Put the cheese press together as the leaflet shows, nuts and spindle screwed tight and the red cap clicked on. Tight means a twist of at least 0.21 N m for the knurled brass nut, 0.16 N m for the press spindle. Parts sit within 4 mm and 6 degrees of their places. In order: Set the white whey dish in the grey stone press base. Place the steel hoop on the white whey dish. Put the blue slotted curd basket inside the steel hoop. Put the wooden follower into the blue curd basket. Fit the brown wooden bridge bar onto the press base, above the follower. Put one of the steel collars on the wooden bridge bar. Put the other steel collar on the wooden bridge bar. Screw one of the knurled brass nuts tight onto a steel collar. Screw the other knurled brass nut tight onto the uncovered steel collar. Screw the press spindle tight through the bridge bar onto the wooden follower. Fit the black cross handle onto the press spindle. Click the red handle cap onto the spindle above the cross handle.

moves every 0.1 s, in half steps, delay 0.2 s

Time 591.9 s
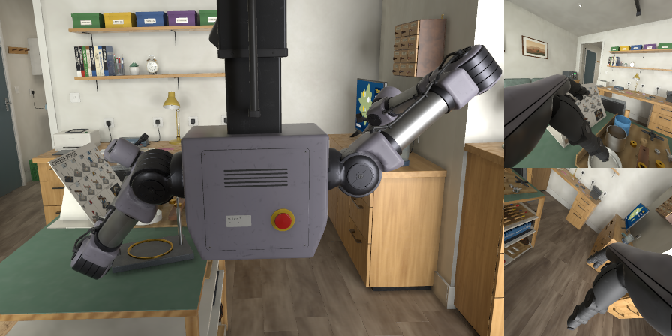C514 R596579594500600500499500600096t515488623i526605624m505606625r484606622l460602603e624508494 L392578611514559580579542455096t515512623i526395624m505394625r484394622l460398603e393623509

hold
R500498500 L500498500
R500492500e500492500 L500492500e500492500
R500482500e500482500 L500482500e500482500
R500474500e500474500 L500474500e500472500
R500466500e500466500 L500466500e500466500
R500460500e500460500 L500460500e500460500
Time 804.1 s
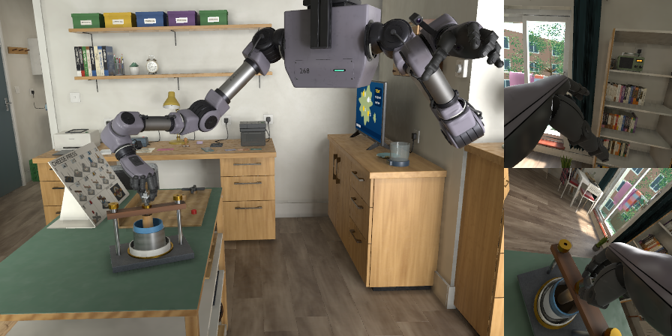C514 R414601572500600501576501435019t515532623i522565625m505567625r488541557l473539552e456547634 L593502454448559438455542579096t515512623i526395624m505394625r484394622l460398603e644547542

R499498498498614501500
R497498499497614504500
R497498499499612503500
R497498499499614503500
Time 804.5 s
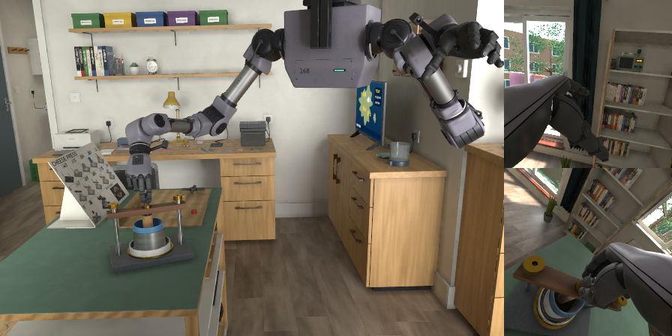C514 R415601572501600501507501400019t515532623i522564625m505567625r488542556l472540551e463554656 L593502454448559438455542579096t515512623i526395624m505394625r484394622l460398603e644547542

R496498500499614503500
R496496500502612504500
R496496500501614502500
R496496502501610502500
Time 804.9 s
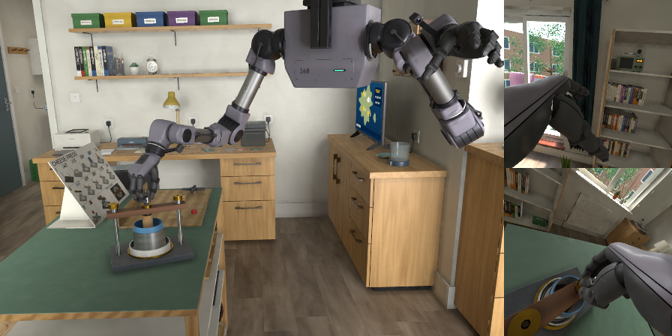C514 R415601571501600499434500424019t515532623i522564625m505567625r488542556l472540551e479564654 L593502454448559438455542579096t515512623i526395624m505394625r484394622l460398603e644548542

R496496502504612503500
R495496503505614502500
R495496504503612501500
R495494504503612501500
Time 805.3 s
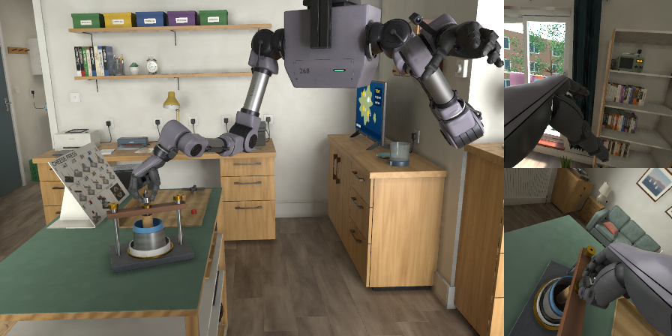C514 R415602570500600499400500503019t515532623i522564625m505567625r488542556l472540551e491566630 L593502454448559438455542578096t515512623i526395624m505394625r484394622l460398603e644548542

R497494504503612501500
R497494504502614499500
R498494505502612499500
R498494505502604499500
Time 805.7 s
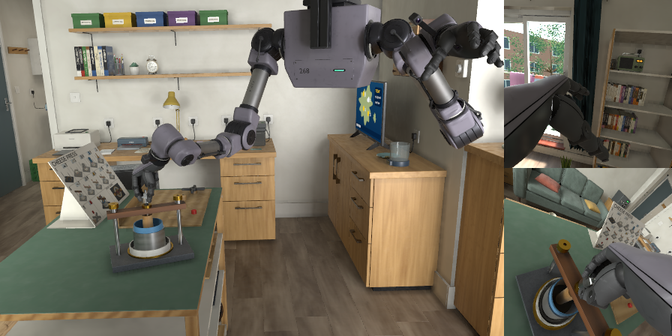C514 R414602570500600499425500566019t516531623i522564625m505566625r488542556l472540551e487560615 L593502454448559438455542578096t515512623i526395624m505394625r484394622l460398603e644548542

R500492504502566499500
R502492504501530497500
hold
Rt501529488i499485495m500485493r500501500l500501500
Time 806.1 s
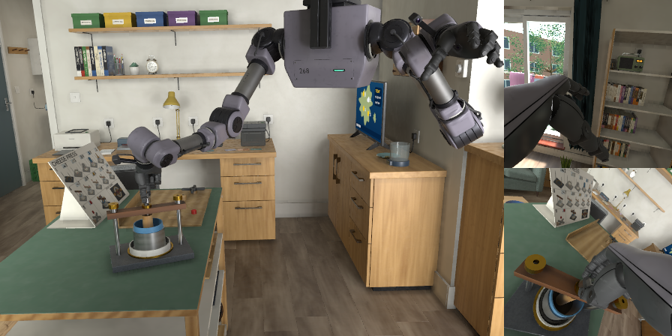C514 R413602571499600500482500598019t516531623i522564625m505566625r488542556l472540551e477547602 L593502454448559438455542578096t515512623i526395624m505394625r484394622l460398603e644548542

Rt501522492i499489496m500489495
R502498504502496499500t500508498i500496499m500496499r500499500l500499500
R501500502t500499500i500501500m500501500r500499500l500499500
R503502501499494498500
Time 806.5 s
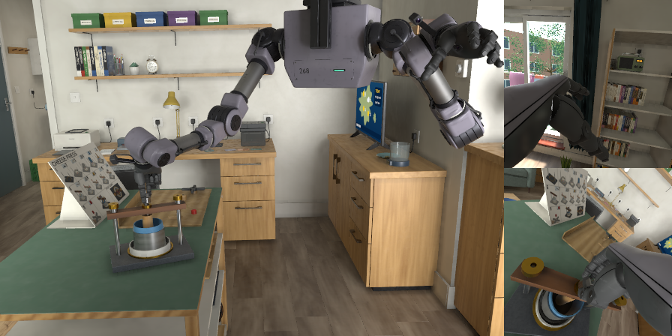C514 R413601571500600500486500599019t516530624i522564625m505566625r488543556l472540551e477546601 L593502454448559438455542579096t515512623i526395624m505394625r484394622l460398603e644548542

R503502501499486498500i500501500m500501500
R503504501499450498500t500500499i500501500m500501500
R502502499499410498500t499498500i500503500m500503500
R505504502499388498500t499493500i501506500m500506500r500499503l500499502
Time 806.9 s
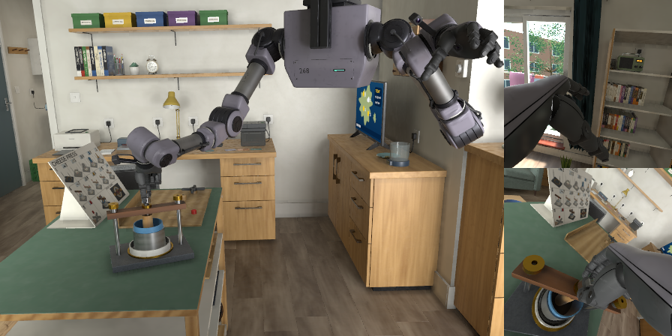C514 R413601570500600500471500596024t516528624i522566625m505568625r488542556l472539551e479550604 L593502454448559438455542579096t515512623i526395624m505394625r484394622l460398603e644548542

R503502501500382500500t499493500m500505500r500499505l500499504
R503500501500382500500t499496500m500502500r500498507l500498505
R504500503501380502500m500499500r500499506l500499505
R502500504498382501500r500499504l500500504
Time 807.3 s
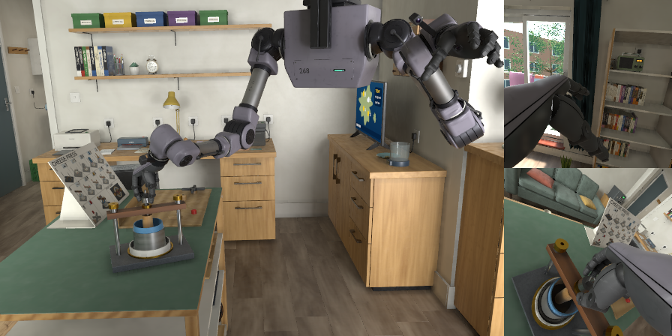C514 R414602571501600500411501545036t515521624i523572625m505573625r489541561l473538555e490563621 L593502454448559438455542579096t515512623i526395624m505394625r484394622l460398603e644547542

R501500502498382501500r500500503
R499498503498382501500
R501498502497380499500
R499498503499382498500
